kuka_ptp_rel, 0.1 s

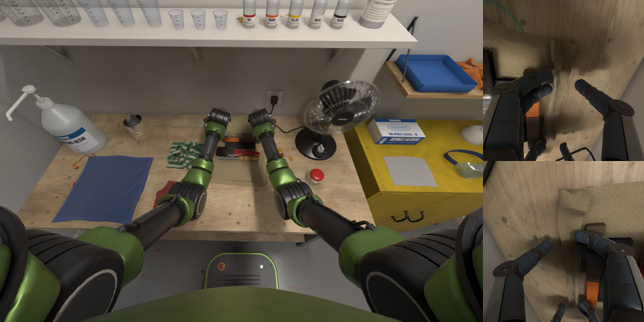R joints -15 31 67 -18 -49 -157, 748 -76 932, 20 0 -98, -98 5 -20, 31, tips 0 -25 146, 12 23 147, -12 23 147. L joints -13 31 68 -16 -49 -160, 751 92 933, 20 0 -98, 98 3 20, 31, tips 0 25 145, 12 -23 146, -12 -23 147. Torso joints 686. Base. Head 0 58. Camera 105 0 1677, 53 0 -85, 0 -100 0

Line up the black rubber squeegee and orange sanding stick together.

R: PTP_REL {A1 0.01, A2 0.10, A3 -0.11, A4 0.01, A5 0.02, A6 -0.01}
R: GRIP(31.1)
L: PTP_REL {A1 0.00, A2 -0.02, A3 0.11, A4 0.02, A5 -0.09, A6 -0.03}
